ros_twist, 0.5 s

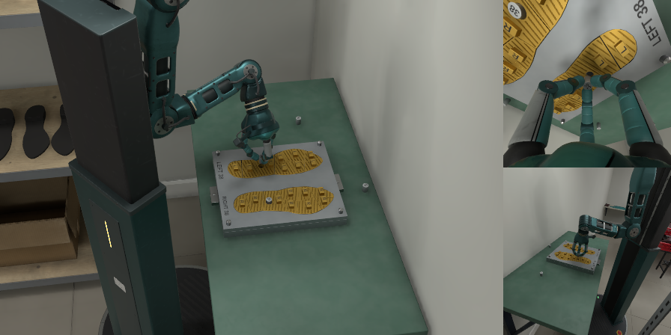R 264 -119 75, 5 -4 -100, 40 92 -1, 11, tips 0 -14 152, 13 8 152, -12 7 152. Base. Camera -733 -1008 1339, 52 49 -70, 68 -73 0

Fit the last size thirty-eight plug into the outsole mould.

twist: {linear: {x: 0.003, y: 0.007, z: -0.016}, angular: {x: 0.06, y: 0.08, z: 0.12}}
gripper: {position: 0.000}
thumb: {thumb_x: 0.000, thumb_y: 0.000, thumb_z: 0.000}
index: {index_x: 0.000, index_y: 0.000, index_z: 0.000}
middle: {middle_x: 0.000, middle_y: 0.000, middle_z: 0.000}
cmd_vel: {linear: {x: 0.000, y: 0.000}, angular: {z: 0.000}}
